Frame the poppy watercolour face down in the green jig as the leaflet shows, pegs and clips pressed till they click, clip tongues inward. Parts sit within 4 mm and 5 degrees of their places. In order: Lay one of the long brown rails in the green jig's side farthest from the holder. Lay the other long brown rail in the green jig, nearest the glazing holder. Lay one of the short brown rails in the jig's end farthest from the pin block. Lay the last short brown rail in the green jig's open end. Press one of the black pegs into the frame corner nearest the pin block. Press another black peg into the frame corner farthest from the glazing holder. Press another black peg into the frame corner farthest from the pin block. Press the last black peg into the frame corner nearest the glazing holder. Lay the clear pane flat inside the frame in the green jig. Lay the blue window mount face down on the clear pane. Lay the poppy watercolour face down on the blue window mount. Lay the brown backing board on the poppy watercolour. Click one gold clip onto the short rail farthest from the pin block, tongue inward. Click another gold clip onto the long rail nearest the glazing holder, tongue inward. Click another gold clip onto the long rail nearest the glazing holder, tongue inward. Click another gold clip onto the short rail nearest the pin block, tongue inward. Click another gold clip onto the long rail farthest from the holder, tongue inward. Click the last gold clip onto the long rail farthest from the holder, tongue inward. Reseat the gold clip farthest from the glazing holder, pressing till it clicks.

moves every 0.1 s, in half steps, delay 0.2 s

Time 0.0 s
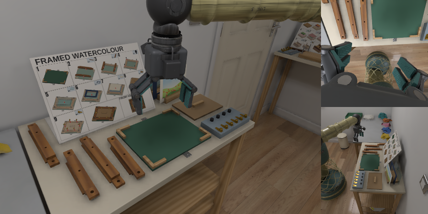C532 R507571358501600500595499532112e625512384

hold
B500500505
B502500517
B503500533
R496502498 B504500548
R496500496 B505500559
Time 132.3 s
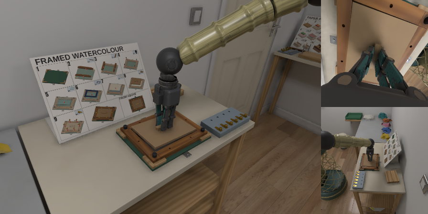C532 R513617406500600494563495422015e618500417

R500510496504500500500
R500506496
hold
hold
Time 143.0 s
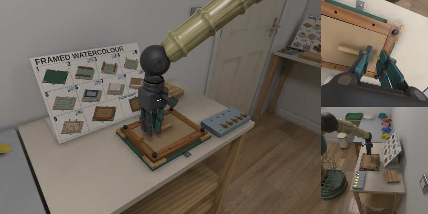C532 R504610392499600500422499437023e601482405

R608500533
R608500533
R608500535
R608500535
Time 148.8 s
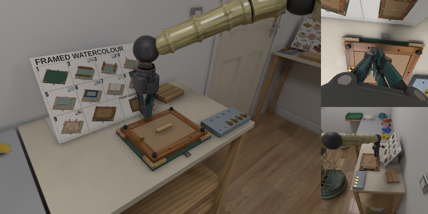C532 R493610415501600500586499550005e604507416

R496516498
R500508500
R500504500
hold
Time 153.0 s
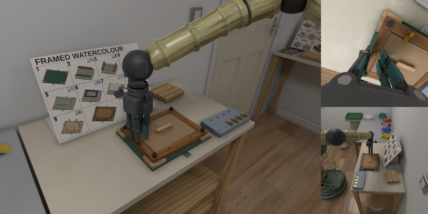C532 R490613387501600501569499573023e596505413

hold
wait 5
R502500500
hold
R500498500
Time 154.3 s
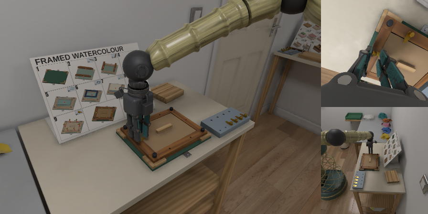C532 R490614387501600501569499573023e597506413

R500522502
R500522502
R500516500
R502510498
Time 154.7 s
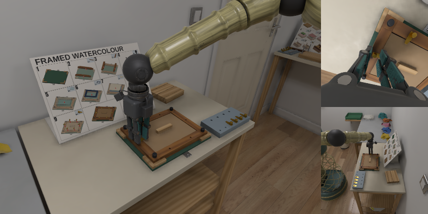C532 R490617387501600501569499573023e596507413

R500506498
hold
hold
R500500500498500500477
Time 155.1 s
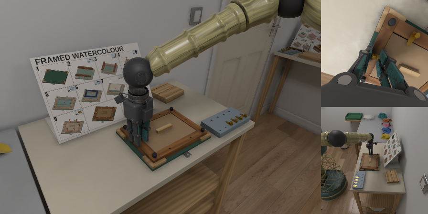C532 R490619387501600501569499573023e595508413

hold
hold
hold
hold
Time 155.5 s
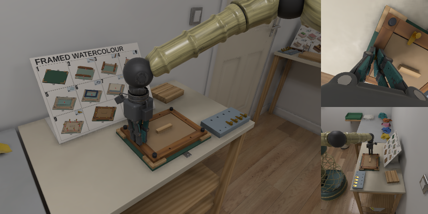C532 R490619387501600500569500573005e596509413

R500498500502508500500
R500498500500516500500
R500498498500518500500
R500502498500516500500
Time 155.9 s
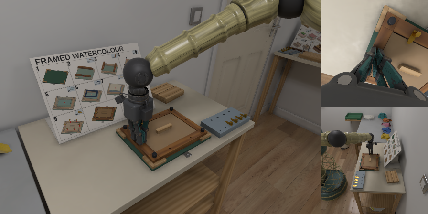C532 R490619387501600500571499570004e595508413

R500502500500510500500
R500500500500506500500
hold
R500502500
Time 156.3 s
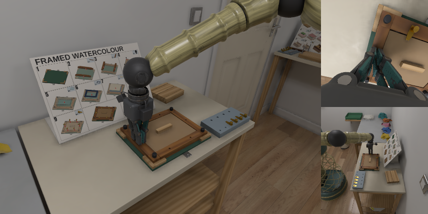C532 R490619387501600500578499562004e595508413

R500508500
R500514500
R500520500
R500524500
hold
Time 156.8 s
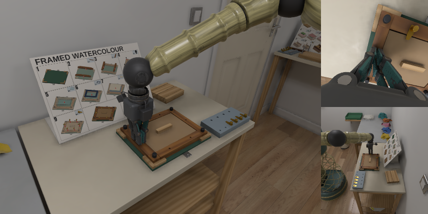C532 R490619387501600500578499562004e595508413

hold
R500512498
R500502498500500500517
R500500498
hold
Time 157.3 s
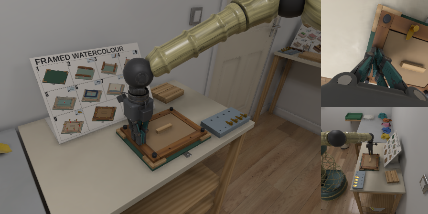C532 R490619387501600500578499562004e595508413

R500498500
R502494502
R502478502
R506462501
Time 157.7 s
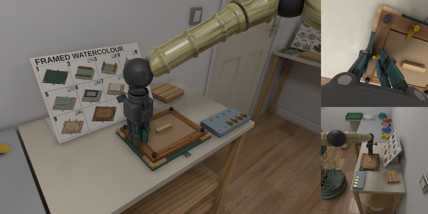C532 R490619387501600500578499562023e595508413

R533458511
R564466522e568468513
R588480531
R596492535
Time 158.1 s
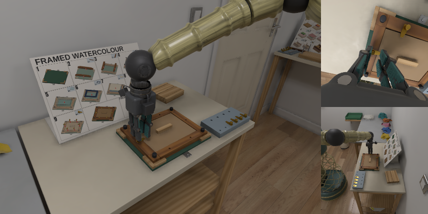C532 R494612388501600501578499562023e600504414

R600500534
R602500536
R602500536
R602500536
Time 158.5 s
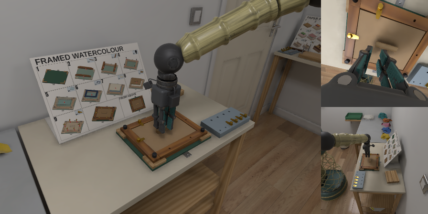C532 R517610397500600500578500562023e626500419

R604500536
R604500538
R602498536
R600500536
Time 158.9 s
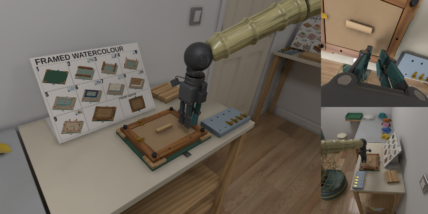C532 R536610404500600500578500562023e644500420

R600498536
R600500536
R592500533
R579502528
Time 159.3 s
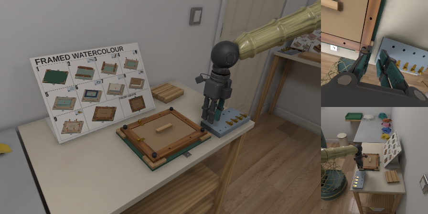C532 R559610413500600500578500562023e669503418

R567508523
R550510519
R529514511
R510518503e508512499
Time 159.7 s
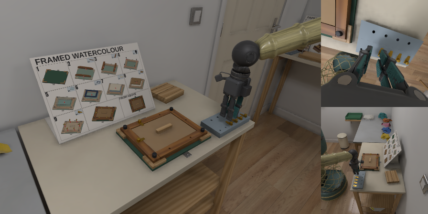C532 R577610419500600500578500562023e689508413

R500516500e498512504
R498510500e496508504
Re498496500
hold
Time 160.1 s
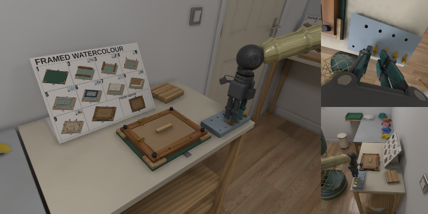C532 R580614421501600500578500562023e692512412

R498498498
hold
hold
hold
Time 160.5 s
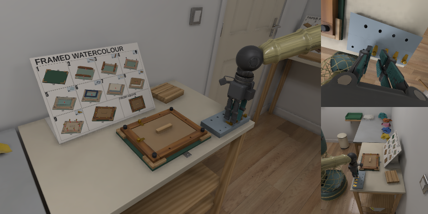C532 R581614421501600500578500562023e692511412

hold
R500512498
R500524498
R500524500
R500518500
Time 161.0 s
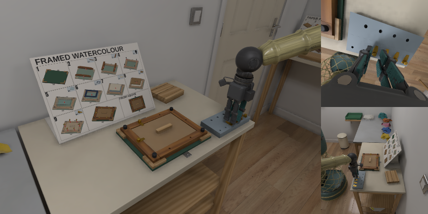C532 R580616421501600500578499562023e691511413

R500512498
R502506498502502502500
hold
R500500498500500500500
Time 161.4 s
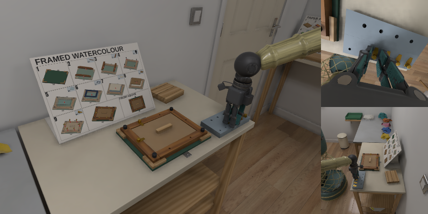C532 R581620421500600500579500562023e690513413

hold
R498500500500500500483
hold
hold
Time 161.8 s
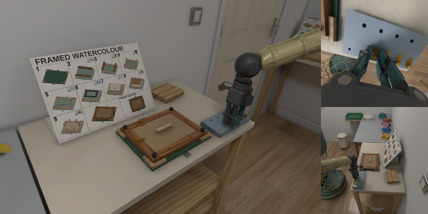C532 R581620421500600500579500562022e690513413

hold
hold
hold
hold
hold
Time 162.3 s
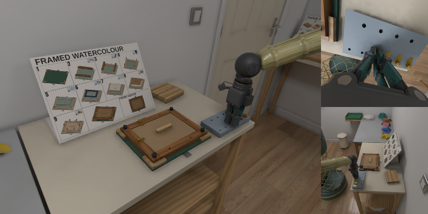C532 R581620421500600500579500561006e690513413

R500470498
R494444499500504500500
R474444503500532500500
R448462507500562500500
R433482511500580498500e434476521
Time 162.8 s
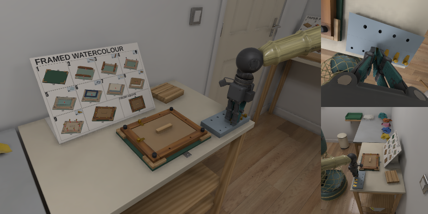C532 R580613421500600500582500558005e690509412

R431494509498586500500e424480522
R429498509498590502500e421476518
R429500509500590500500e421480516
R427500509500590500500
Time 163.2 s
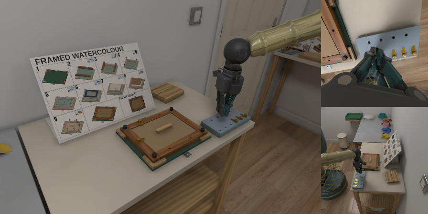C532 R567609423501600500600499509005e678505416

R425498510500590502500
R427498509500590502500
R429498509500590500500
R427498509502590500500
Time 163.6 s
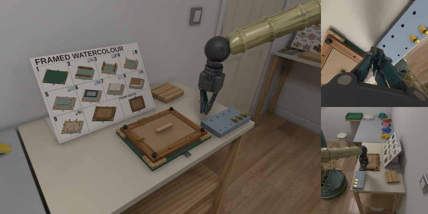C532 R551609425501600500583499444005e660501418

R427500509502590502500
R429500509500590502500
R431498511500590502500
R431500511500588500500
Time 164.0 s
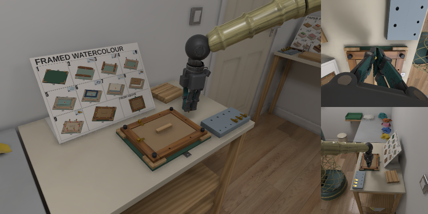C532 R533609427501600500520500402005e638496418

R435500509500582500500
R440500508502576502500
R446502507502568502500
R454506507500558502500
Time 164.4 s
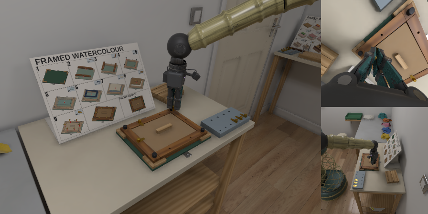C532 R520610429501600500463500407005e625495417

R460510506500548500500
R476514502500530500500
R490518501500514500500
R498514500
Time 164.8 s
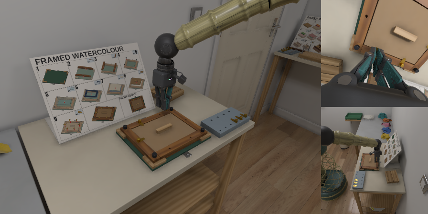C532 R510611430501600500426500433005e614494414

R500510500502500502500
hold
hold
hold
